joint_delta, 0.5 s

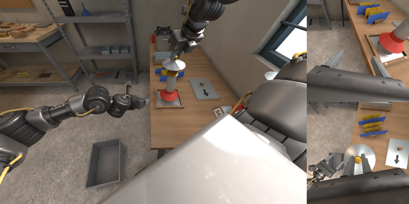R joints -10 137 32 132 -58 15 -10, 451 -364 281, 47 -5 -88, -12 -99 -1, 20. L joints 78 1 -88 103 -45 -44 -68, 498 -192 56, 46 -66 -59, -82 -57 0, 83. Torso joints 632. Base. Camera 116 -41 503, 55 -34 -77, -53 -85 0

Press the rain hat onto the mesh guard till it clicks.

R505499500504499503502514 B500500500
